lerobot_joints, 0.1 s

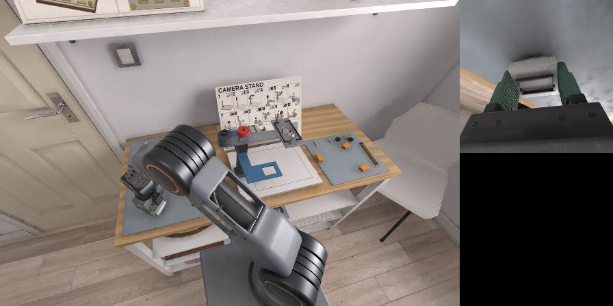R joints -44 47 96 1 38 -10, 406 339 35, -1 0 -100, 81 -59 -1, 55. Torso joints 494. Base. Head -15 50. Camera 15 147 737, 62 -17 -77, -26 -97 0
{"j1.pos": -44.2, "j2.pos": 46.5, "j3.pos": 95.7, "j4.pos": 0.7, "j5.pos": 38.4, "j6.pos": -10.3, "grip.pos": 59, "t1.pos": 493.9, "forward.pos": 0.0, "left.pos": 0.0, "turn_left.pos": 0.0, "pan.pos": -14.9, "tilt.pos": 49.9}

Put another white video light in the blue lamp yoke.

{"j1.pos": -43.5, "j2.pos": 42.9, "j3.pos": 98.6, "j4.pos": 0.7, "j5.pos": 39.2, "j6.pos": -11.9, "grip.pos": 49, "t1.pos": 494.0, "forward.pos": 0.1, "left.pos": 0.0, "turn_left.pos": 0.0, "pan.pos": -14.9, "tilt.pos": 49.9}
